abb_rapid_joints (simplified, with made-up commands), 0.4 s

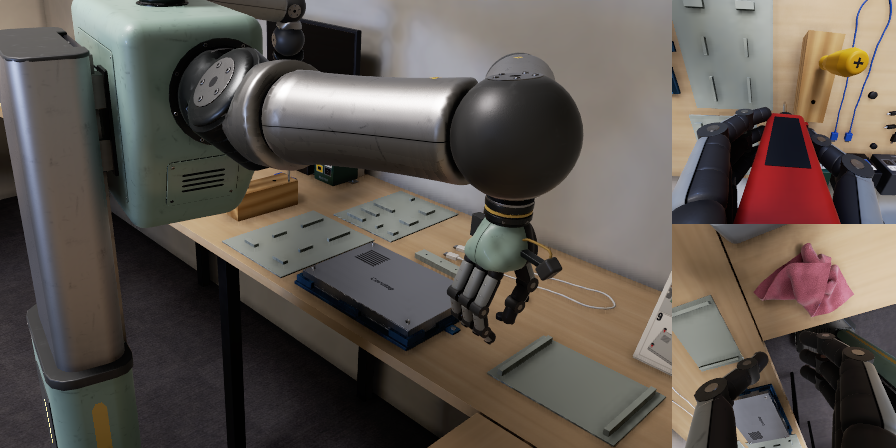R joints 139 78 -137 134 -84 7 -37, 356 -376 1033, 0 -1 -100, -100 0 0, 36, tips 0 -28 145, 23 26 146, 0 26 147, -23 26 147. L joints 109 66 -120 75 -79 10 18, 518 560 998, 1 0 -100, -17 99 0, 35, tips 0 28 144, 23 -23 146, 0 -25 146, -23 -22 146. Torso joints 799. Base. Camera -230 -948 1532, 46 78 -42, 87 -50 2
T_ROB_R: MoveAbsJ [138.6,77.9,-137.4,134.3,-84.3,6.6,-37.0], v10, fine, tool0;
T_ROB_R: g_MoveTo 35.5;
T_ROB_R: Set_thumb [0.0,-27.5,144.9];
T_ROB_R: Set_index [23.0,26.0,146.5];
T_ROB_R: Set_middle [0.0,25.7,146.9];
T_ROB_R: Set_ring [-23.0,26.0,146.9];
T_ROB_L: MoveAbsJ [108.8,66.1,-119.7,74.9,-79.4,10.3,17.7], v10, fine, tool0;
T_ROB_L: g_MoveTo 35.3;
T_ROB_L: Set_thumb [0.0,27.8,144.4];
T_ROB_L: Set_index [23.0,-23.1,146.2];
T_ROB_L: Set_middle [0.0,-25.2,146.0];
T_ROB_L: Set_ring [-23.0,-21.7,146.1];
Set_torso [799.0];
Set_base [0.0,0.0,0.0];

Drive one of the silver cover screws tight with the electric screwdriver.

T_ROB_R: MoveAbsJ [138.5,78.0,-137.5,134.3,-84.2,6.4,-37.1], v10, fine, tool0;
T_ROB_R: g_MoveTo 35.0;
T_ROB_R: Set_thumb [0.0,-27.7,144.7];
T_ROB_R: Set_index [23.0,25.7,146.4];
T_ROB_R: Set_middle [0.0,25.4,146.9];
T_ROB_R: Set_ring [-23.0,25.9,146.9];
T_ROB_L: MoveAbsJ [108.9,61.7,-120.2,86.2,-76.4,9.8,33.3], v300, fine, tool0;
T_ROB_L: g_MoveTo 20.9;
T_ROB_L: Set_thumb [0.0,-11.1,124.5];
T_ROB_L: Set_index [23.0,-1.2,138.2];
T_ROB_L: Set_middle [0.0,-2.3,138.0];
T_ROB_L: Set_ring [-23.0,-1.9,138.2];
Set_torso [800.5];
